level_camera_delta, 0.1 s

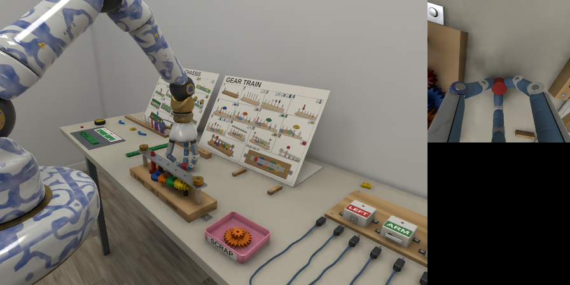R -94 399 811, 0 100 -1, 90 1 44, 21, tips 0 -18 145, 17 10 146, -16 9 145. Base. Camera 415, 0 37 93, 100 -1 0

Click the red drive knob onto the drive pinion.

R500484500500491500509t500533476i460476460m540478462 B500500500
